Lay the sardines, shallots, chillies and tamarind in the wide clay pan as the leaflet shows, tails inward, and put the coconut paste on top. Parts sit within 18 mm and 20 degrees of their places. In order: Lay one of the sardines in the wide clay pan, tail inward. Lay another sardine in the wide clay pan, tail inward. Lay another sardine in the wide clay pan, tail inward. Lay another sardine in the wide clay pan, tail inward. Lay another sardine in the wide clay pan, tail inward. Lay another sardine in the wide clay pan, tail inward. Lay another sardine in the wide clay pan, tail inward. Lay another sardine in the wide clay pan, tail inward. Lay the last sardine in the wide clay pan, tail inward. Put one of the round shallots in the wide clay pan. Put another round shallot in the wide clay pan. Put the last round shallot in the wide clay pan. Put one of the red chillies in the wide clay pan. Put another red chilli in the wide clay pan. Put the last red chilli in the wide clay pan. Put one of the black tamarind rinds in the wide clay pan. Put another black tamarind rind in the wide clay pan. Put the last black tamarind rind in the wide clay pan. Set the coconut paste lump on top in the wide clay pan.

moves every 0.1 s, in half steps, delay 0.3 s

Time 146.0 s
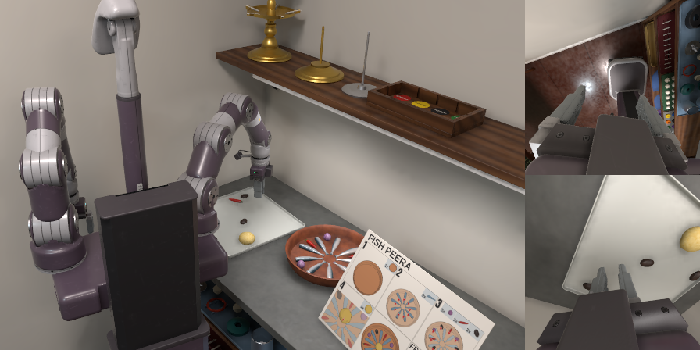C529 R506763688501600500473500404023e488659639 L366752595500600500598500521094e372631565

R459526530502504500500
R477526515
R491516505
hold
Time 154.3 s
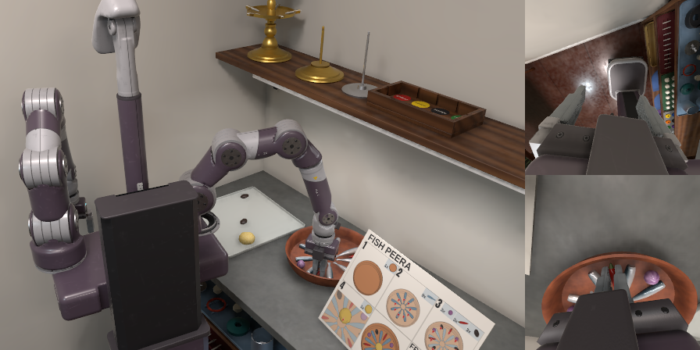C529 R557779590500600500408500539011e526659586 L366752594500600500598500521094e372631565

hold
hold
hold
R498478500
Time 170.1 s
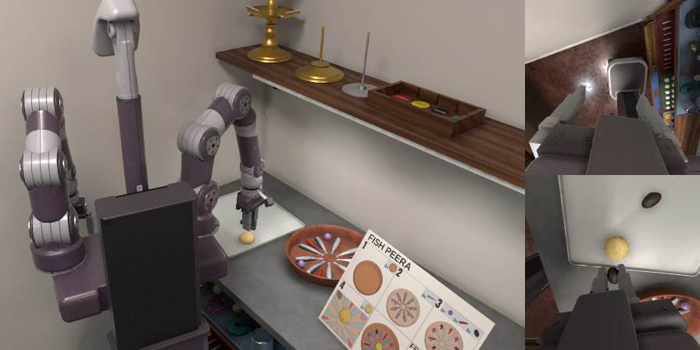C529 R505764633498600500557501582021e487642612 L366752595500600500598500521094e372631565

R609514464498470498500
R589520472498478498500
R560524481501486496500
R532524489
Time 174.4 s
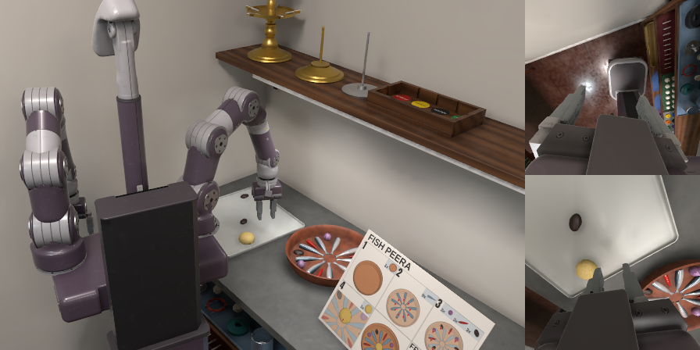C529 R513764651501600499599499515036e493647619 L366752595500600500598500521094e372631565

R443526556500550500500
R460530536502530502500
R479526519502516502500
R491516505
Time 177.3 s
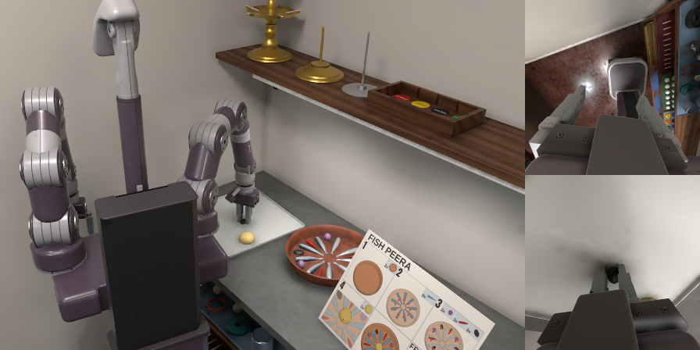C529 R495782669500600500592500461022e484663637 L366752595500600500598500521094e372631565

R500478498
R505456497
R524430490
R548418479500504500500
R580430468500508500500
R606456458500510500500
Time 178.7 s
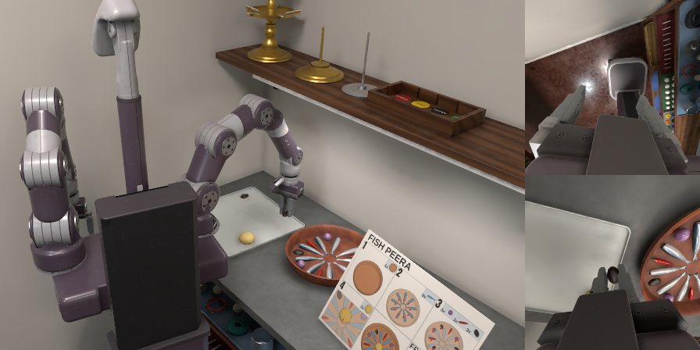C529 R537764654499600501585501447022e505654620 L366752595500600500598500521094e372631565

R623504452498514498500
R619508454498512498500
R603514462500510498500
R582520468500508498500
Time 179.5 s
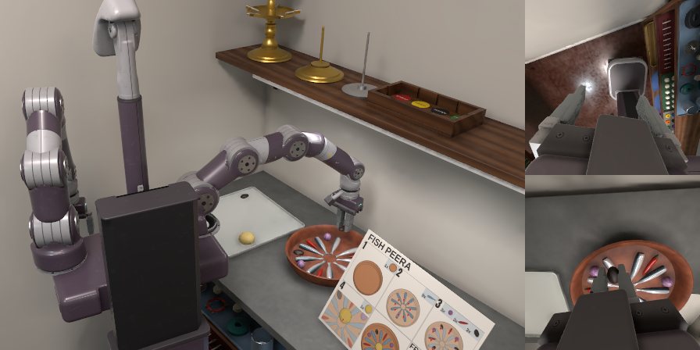C529 R584766637499600501573501432022e530675610 L366752594500600500598500521094e372631565

hold
hold
hold
hold
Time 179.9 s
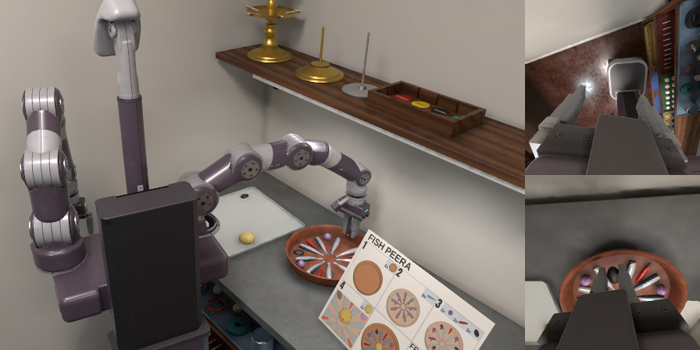C529 R588770635500600500573500432022e532680609 L366752594500600500598500521094e372631565

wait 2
R496498499
hold
R498498500
hold
R498500500
R498510498
R501522496500502500500
R501530496
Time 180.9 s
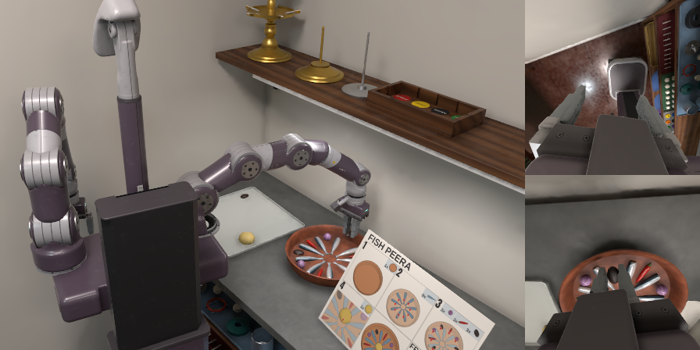C529 R587770635500600500573500432022e532680610 L366752594500600500598500521094e372631565

R501532496
R498528498
R498522498
R498516500
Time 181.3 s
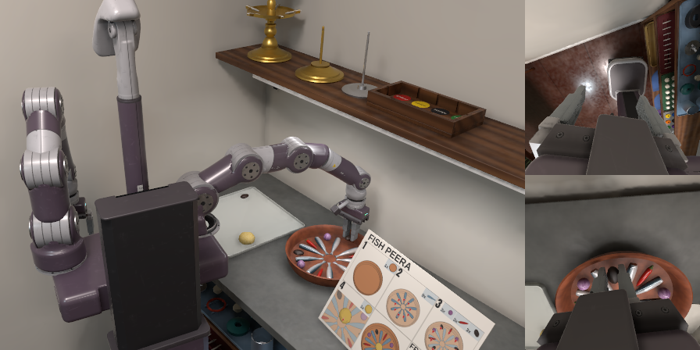C529 R588774635500600500572500431022e533683610 L366752594500600500598500521094e372631565

R498508500500500498506
R498502500
hold
hold
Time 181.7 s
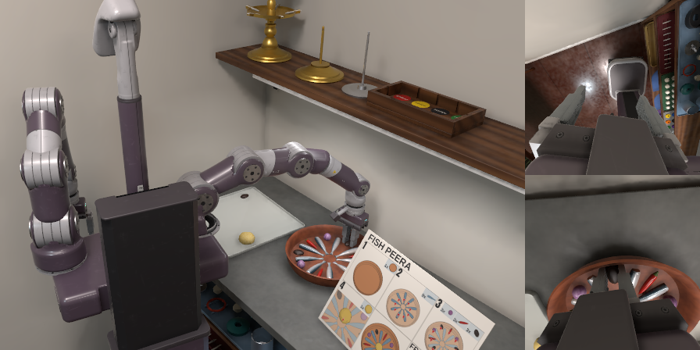C529 R588779635500600500572500431022e533687610 L366752594500600500598500521094e372631565

hold
hold
R498480500498500502500
R496458501
R479434515500502500500
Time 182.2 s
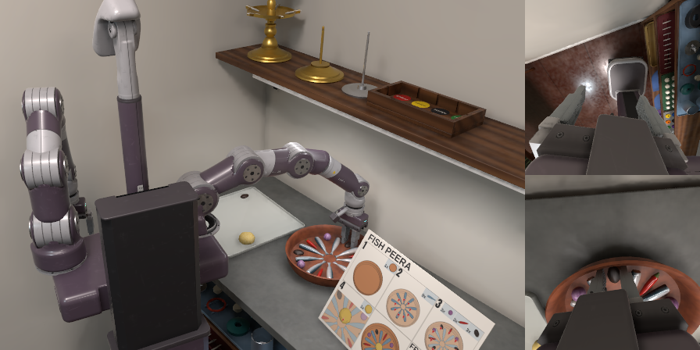C529 R588780635500600500572500431028e533687610 L366752594500600500598500521094e372631565

R458422534500502500509
R433434554500504500500
R414458572
R402480580500504502500
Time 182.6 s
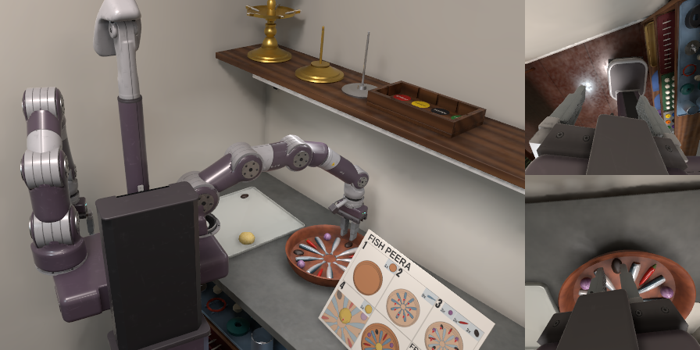C529 R585771637500600500572500431028e532681610 L366752594500600500598500521094e372631565

R400492582500506502500
R400498582500508502500
R400498582500508502500e451482551 Le500500498
R400498582500506502500
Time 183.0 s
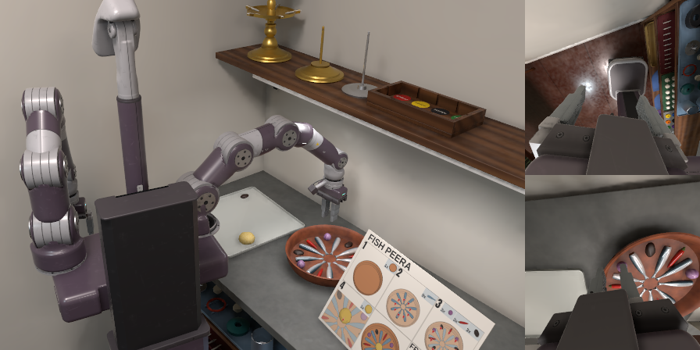C529 R568763652500600499570499429030e522668617 L366752594500600500598500521094e372631565

R400498582502506500500
R400500583502508500500
R400498583502508500500
R402498582500506502500
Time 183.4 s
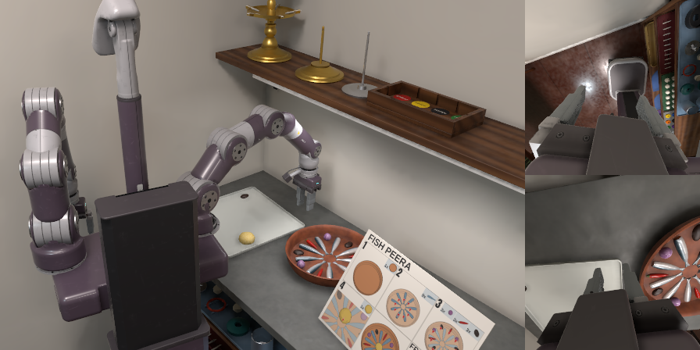C529 R548763669500600499566499425037e511664627 L366752595500600500598500521094e372631565

R402498582500506502500
R400500583502506500500
R402500580502506500500
R414500570502506500500
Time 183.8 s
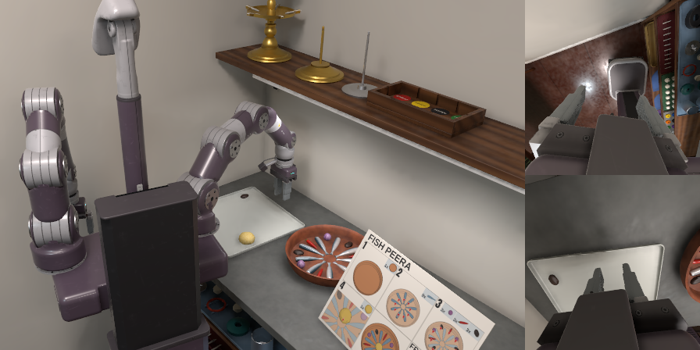C529 R528763686500600499562499422037e500665637 L366752595500600500598500521094e372631565

R428504558
R437508553502504502500
R442516550
R447522544504502501500
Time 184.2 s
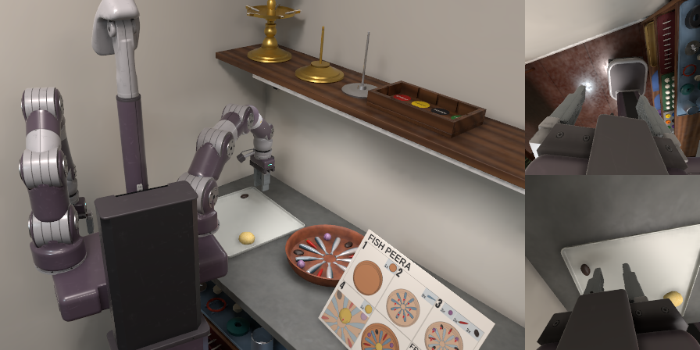C529 R509764702501600499559499419037e489670646 L366752595500600500598500521094e372631565

R461528528
R480524513
R491514503
hold
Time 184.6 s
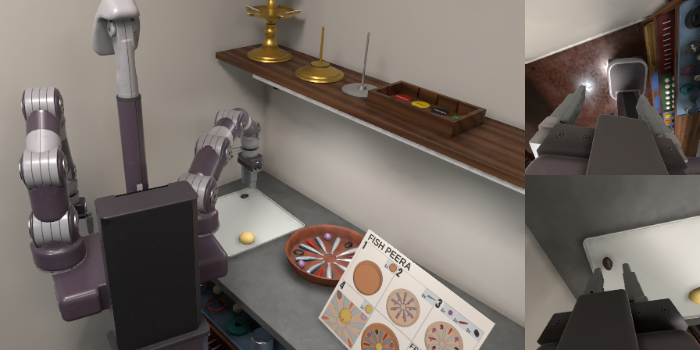C529 R498768712500600500557500418037e483678652 L366752595500600500598500521094e372631565

hold
R501498496
hold
hold
hold
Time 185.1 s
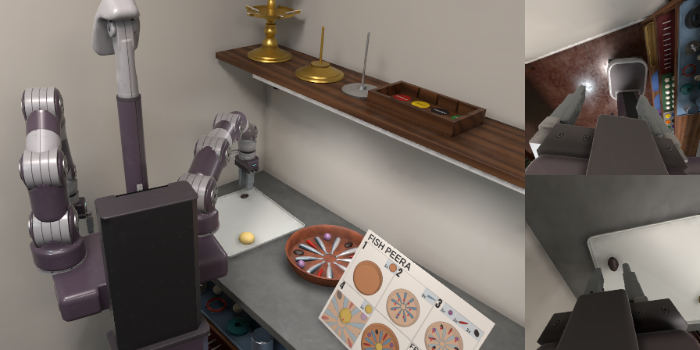C529 R496771713500600501557501418037e481681653 L366752595500600500598500521094e372631565

hold
hold
R500496498
Re500492502
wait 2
R498510498
R498524500500498500500
R498534498e500524510 Le500500498
R498534498e501524508
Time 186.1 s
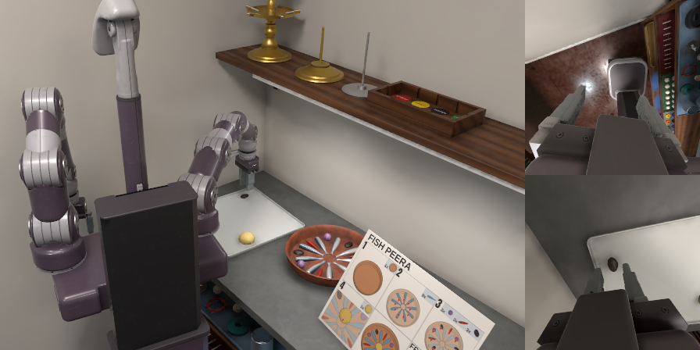C529 R496771713500600501557501418037e482681653 L366752595500600500598500521094e372631565

R498532498500500500500 Le500500502
R498526498
R498514498
R498508498
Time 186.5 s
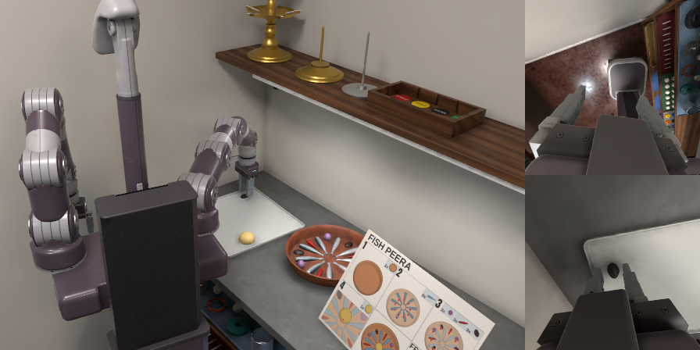C529 R496778713500600500558500419037e482685654 L366752595500600500598500521094e372632565

hold
hold
R500498498500500500483
hold
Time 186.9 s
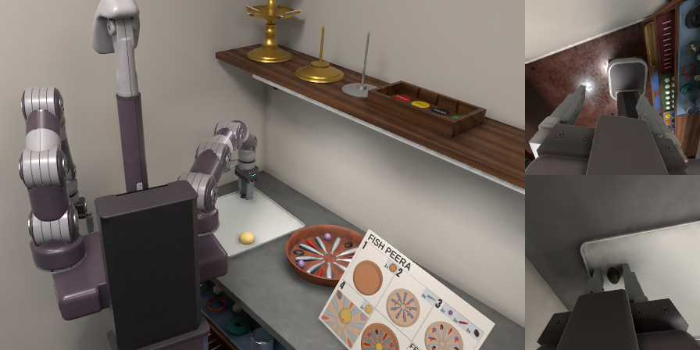C529 R496781713500600500558500419037e482689655 L366752595500600500598500521094e372631565

hold
hold
hold
hold
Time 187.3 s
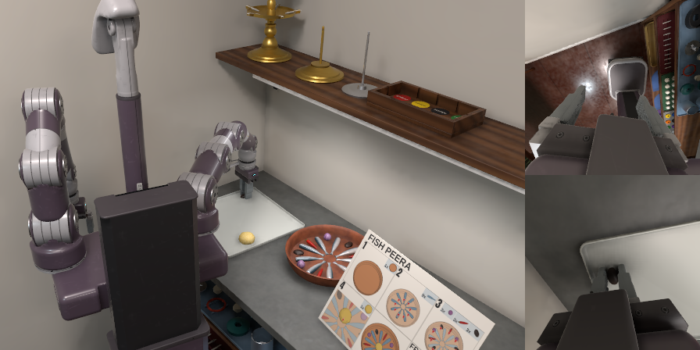C529 R496781713500600500558500419022e482690655 L366752595500600500598500521094e372631565

R499478496
R501456492500500498500
R512430478502506498500
R525418455500512500500
R544428428500524500500
R558452404500532500500
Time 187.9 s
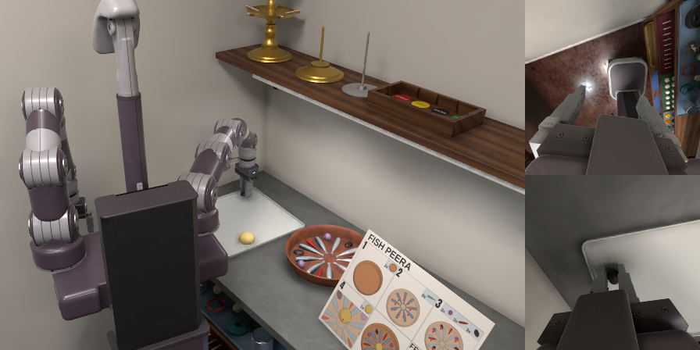C529 R496778713500600500558500419022e482686654 L366752595500600500598500521094e372631565

R566476391498538500500
R570490388498544500500
R570496388498548500500
R568498387498550500500
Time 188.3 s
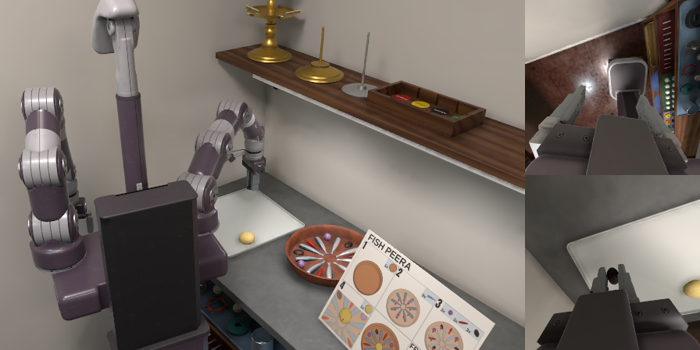C529 R504764700500600501545501411022e486666647 L366752595500600500598500521094e372631565

R568498387498554500500
R571498386498556500500
R571498386498558500500
R568498387498558500500
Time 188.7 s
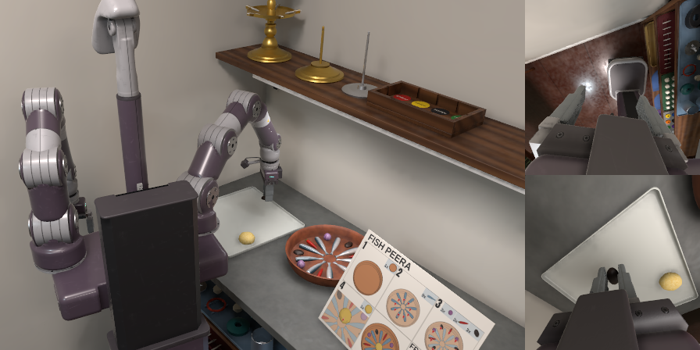C529 R519763678500600501515501401022e495655636 L366752595500600500598500521094e372631565

R570498388500560500500
R570498388500560500500
R570498388498558500500
R570498388498556500500
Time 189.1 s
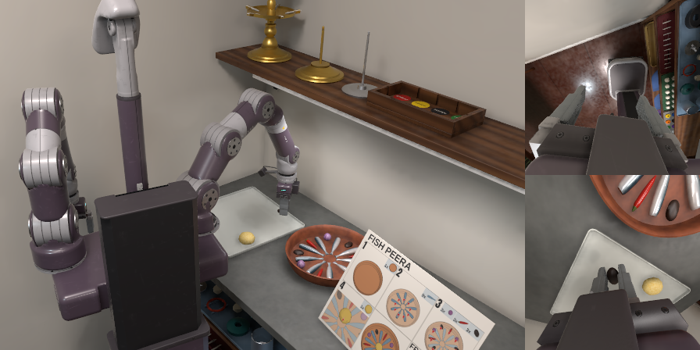C529 R533763655500600501474501403022e505650624 L366752595500600500598500521094e372631565

R568500387498556500500
R568500389498554498500
R570500390498550498500
R570500390498548500500
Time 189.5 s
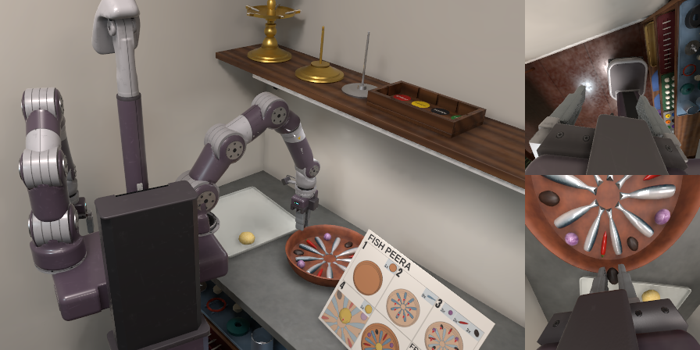C529 R548763632500600501438501422022e514649610 L366752594500600500598500521094e372631565

R568502389498542500500
R567506393498538500500
R557514408498530498500
R546520428498522498500
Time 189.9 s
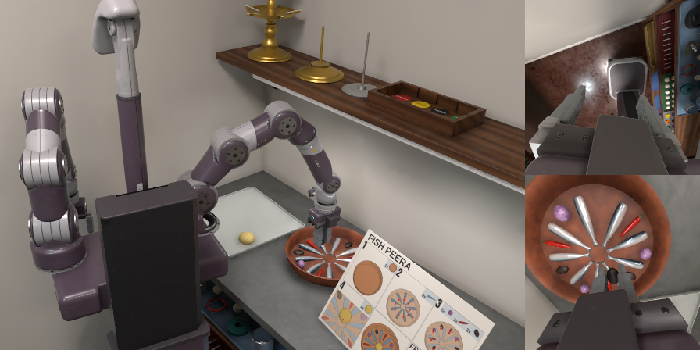C529 R562763610500600501414500449022e522650597 L366752594500600500598500521094e372631565

R529524454498512498500
R516522474498506500500
R506514489
R501504496
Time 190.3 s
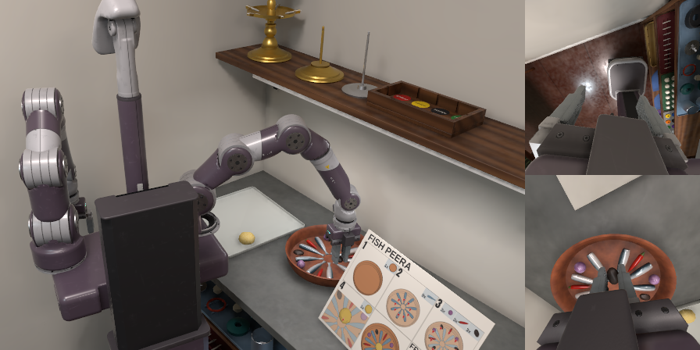C529 R574766591500600501405500469022e529656585 L366752594500600500598500521094e372631565

hold
hold
hold
hold
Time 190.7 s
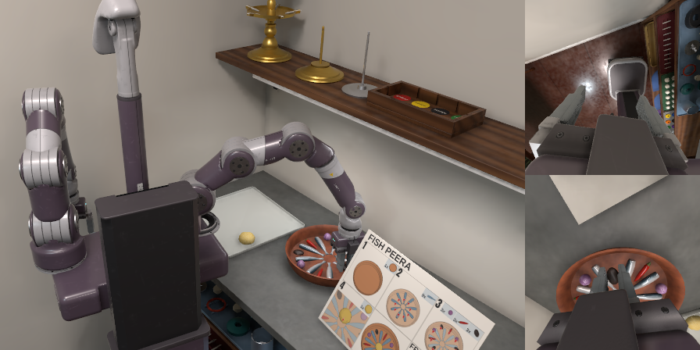C529 R576770588500600500404500471022e531659584 L366752594500600500598500521094e372631565

hold
hold
R498500502
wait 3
R496508499
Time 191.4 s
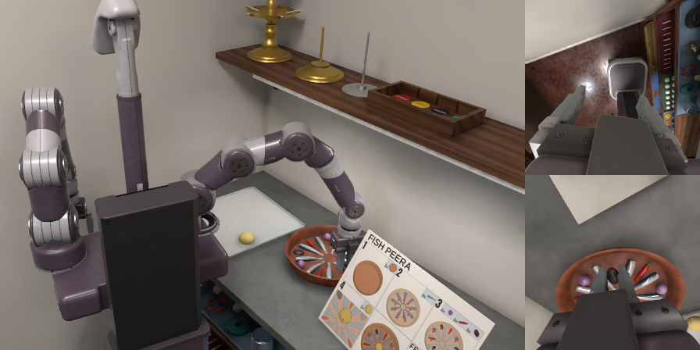C529 R576770588500600500404500471022e531659584 L366752594500600500598500521094e372631565

R496522497
R496532497
R498534498
R498530500
R498524500
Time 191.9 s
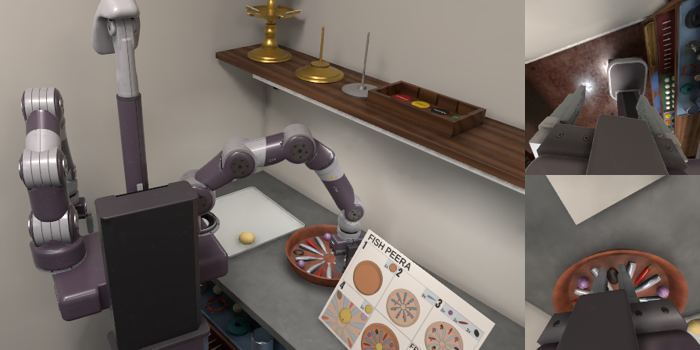C529 R576773588500600500404500471022e532661584 L366752594500600500598500521094e372631565

R496514499
R498508500500500498506
hold
hold
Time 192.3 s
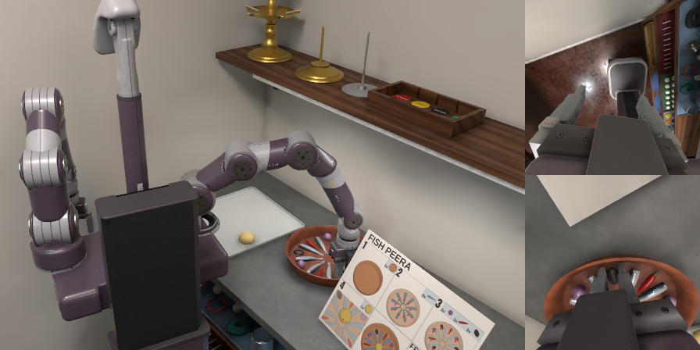C529 R576779588500600500404500471022e534666584 L366752594500600500598500521094e372631565

hold
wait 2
R498480500
R493458503500500502500
R477434515
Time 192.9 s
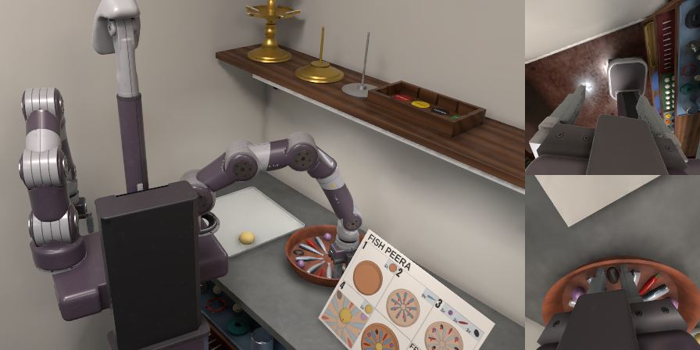C529 R576780588501600500404501471028e534667584 L366752594500600500598500521094e372631565

R457424528500500500540
R428436545500500500540
R406456560500498502528
R394478568
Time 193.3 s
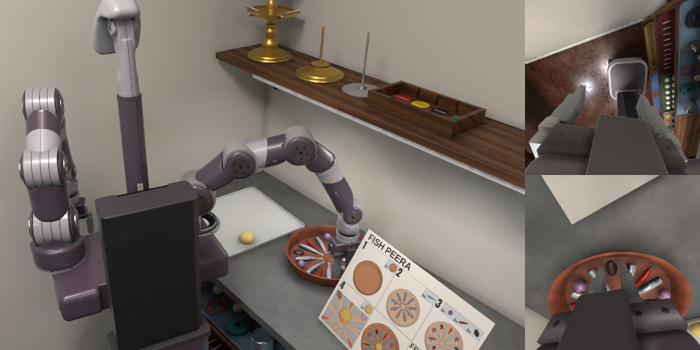C529 R574773589500600500404500471028e531660585 L366752594500600500598500521094e372631565

R394492570500498502500
R392498570
R392500570
R390500570502498502500
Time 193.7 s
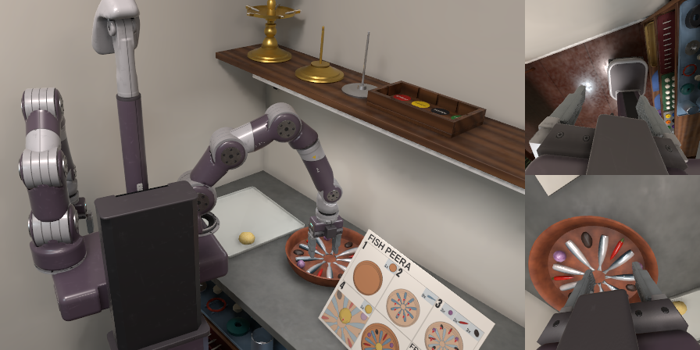C529 R558763600500600500405500470070e520647591 L366752594500600500598500521094e372631565

R390498570502496502500
R390498570
R392500570
R394504568500498500500
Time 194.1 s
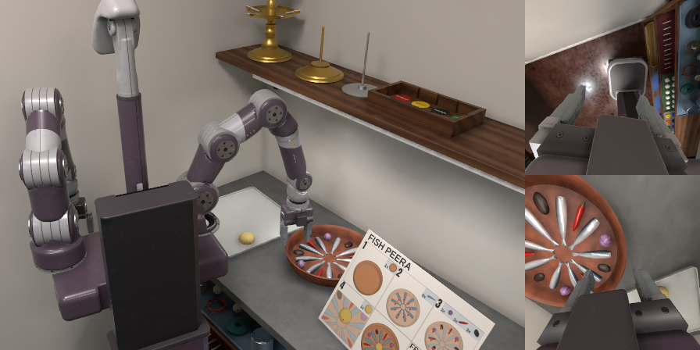C529 R536763615500600500405500469070e510642602 L366752594500600500598500521094e372631565

R399508565
R412518555
R433526542
R458528526
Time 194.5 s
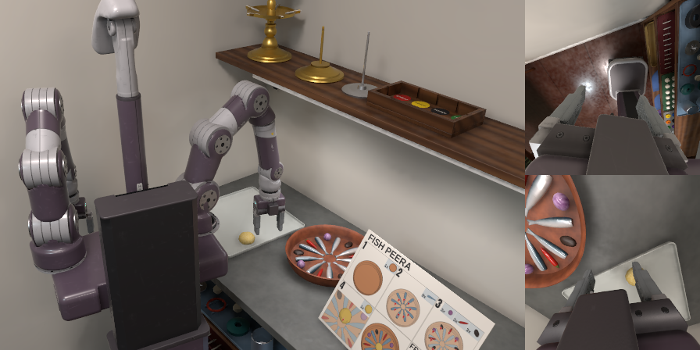C529 R514763629501600499405501468070e497640613 L366752594500600500598500521094e372631565

R476526512
R490516502502500502500
hold
hold
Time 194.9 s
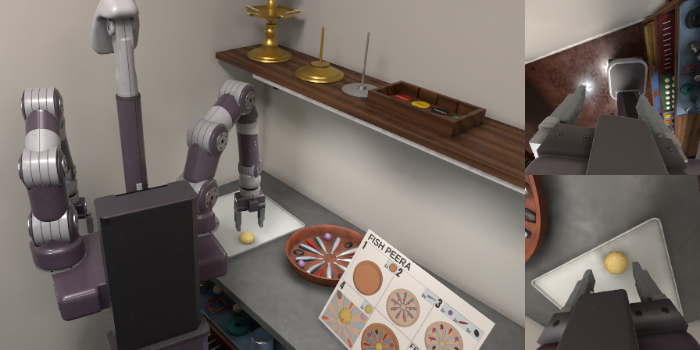C529 R500768639501600499406501467070e490644622 L366752595500600500598500521094e372631565

hold
hold
hold
hold
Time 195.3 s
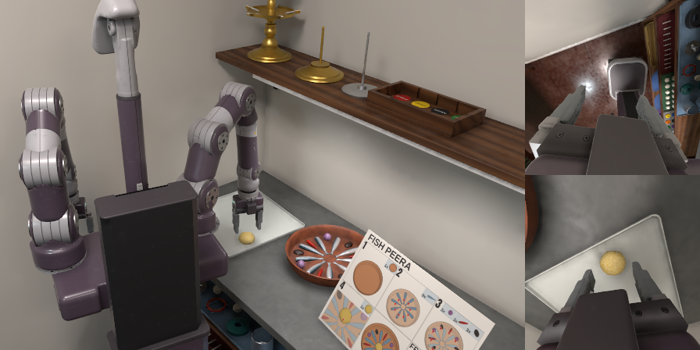C529 R499770639500600500406500467070e490645624 L366752595500600500598500521094e372631565

R500498498
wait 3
R498510500
R498520500
R498528500500498500500
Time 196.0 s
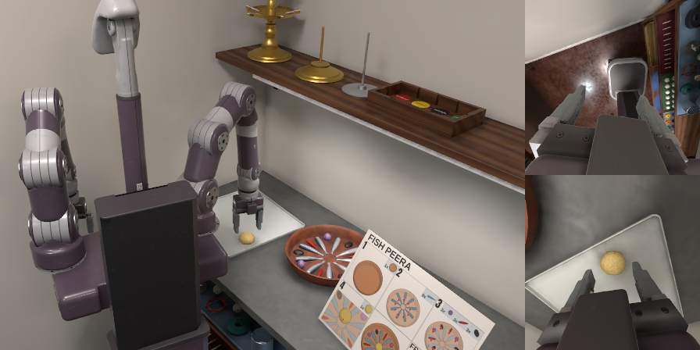C529 R499770639500600500406500467070e490645624 L366752595500600500598500521094e372631565

R498530500
R498528500
R498522500
R498512500
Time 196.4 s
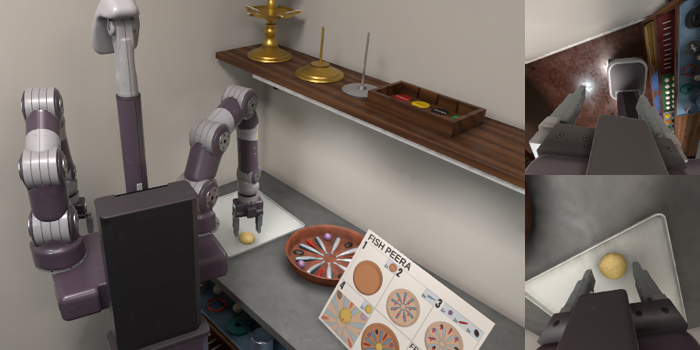C529 R499775640500600500406500466070e491649626 L366752595500600500598500521094e372631565

R498506498
hold
hold
hold
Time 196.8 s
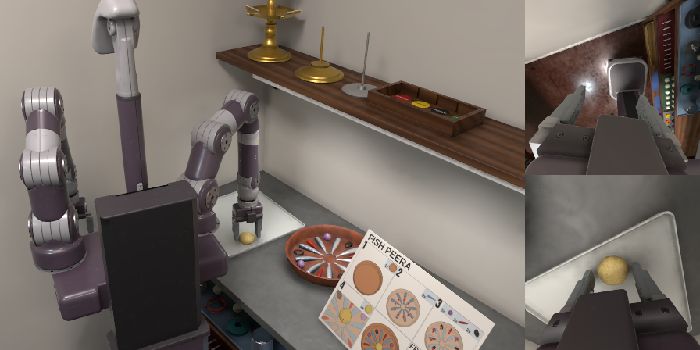C529 R499779640500600500406500466070e493653629 L366752595500600500598500521094e372631565

R498498498500500500497
R498498498500500500496
R500498498500500500497
hold
R498498498500500498497
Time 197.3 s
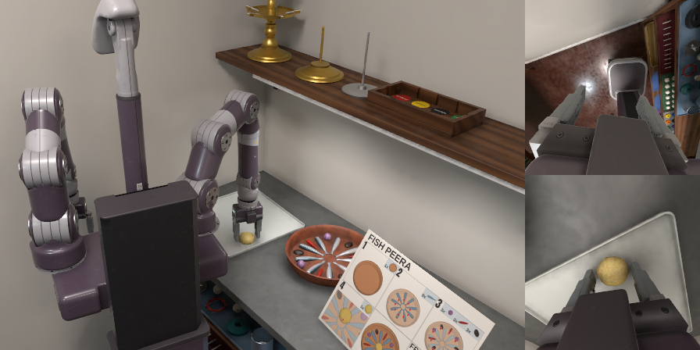C529 R499779640500600500406500466066e493653629 L366752595500600500598500521094e372631565

R498498498
R498498498500500500497
hold
R500498498502500500497
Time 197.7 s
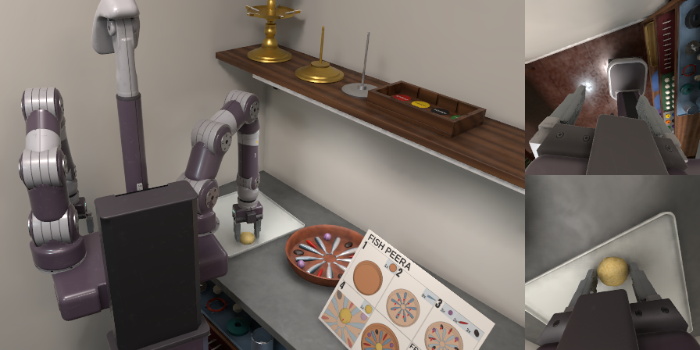C529 R499779640500600500406500466060e493653629 L366752595500600500598500521094e372631565

hold
R498498500500500500497
hold
hold
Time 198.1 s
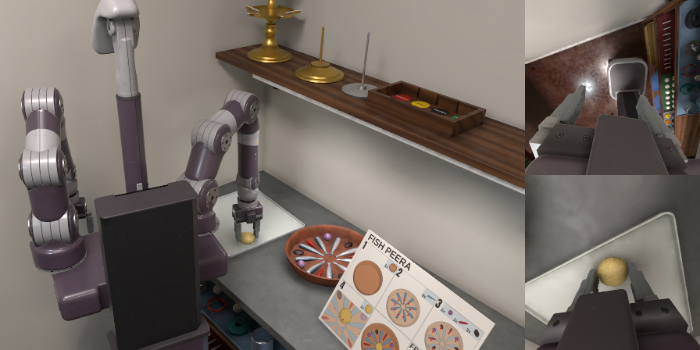C529 R499779640500600500406500466055e493653629 L366752595500600500598500521094e372631565

R500498498
hold
R500498498500500500497
R498498498500500500496
R498498498500500500509
